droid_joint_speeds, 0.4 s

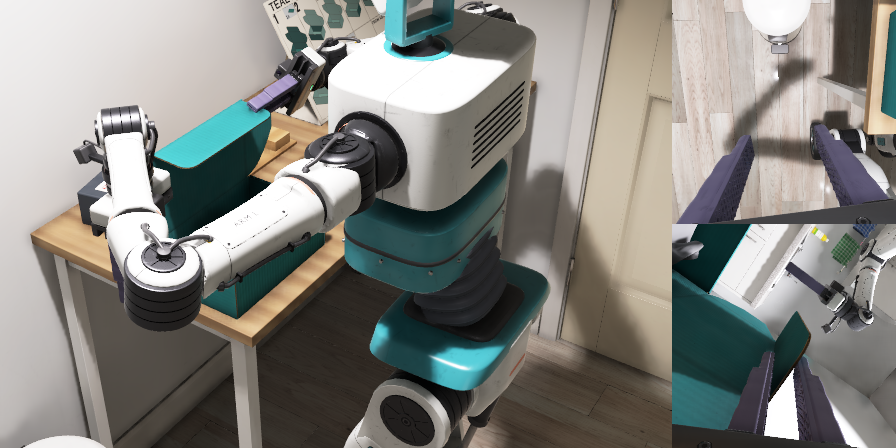R joints 53 60 -71 101 -12 50 -40, 434 -68 259, 2 100 0, -46 1 89, 21. L joints 88 86 -78 129 -85 97 -131, 321 362 198, 0 1 -100, 11 -99 -1, 64. Torso joints 370. Base. Camera -549 1179 1106, 45 -69 -57, -84 -54 0

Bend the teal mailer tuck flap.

[0.11, 0.04, -0.10, 0.04, 0.08, -0.02, 0.54, 0.71, 0.00, 0.00, 0.00, 0.00, 0.00, 0.00, 0.00, 0.50, 0.000, 0.000, 0.000, 0.000]
